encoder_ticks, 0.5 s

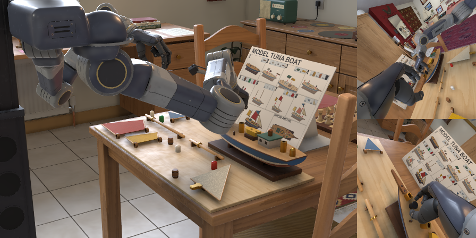R joints 8 67 -69 65 46 -63 24, 614 46 107, -1 0 -100, 87 50 -1, 16, tips 14 25 125, 15 69 126, 6 43 74, -10 41 66, -22 40 58. L joints 63 49 -41 110 83 -90 -25, 453 219 263, 22 -26 -94, -60 72 -34, 30, tips 15 -24 124, 24 -70 125, 7 -70 126, -10 -40 66, -21 -39 59. Torso joints 522. Base. Camera -359 -1230 651, 50 81 -32, 85 -52 -1
2134,2808,1262,2786,2571,1328,2317,16,14,25,125,15,69,126,6,43,74,-10,41,66,-22,40,58,2761,2607,1578,3303,2994,1023,1762,30,15,-24,124,24,-70,125,7,-70,126,-10,-40,66,-21,-39,59,522,0,0,2048

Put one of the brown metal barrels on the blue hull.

2127,2841,1273,2823,2581,1276,2347,16,15,26,125,15,69,126,6,43,74,-10,41,67,-21,39,59,2762,2606,1578,3303,2994,1023,1761,30,15,-25,124,24,-70,125,6,-70,126,-10,-40,66,-21,-39,59,523,0,0,2048
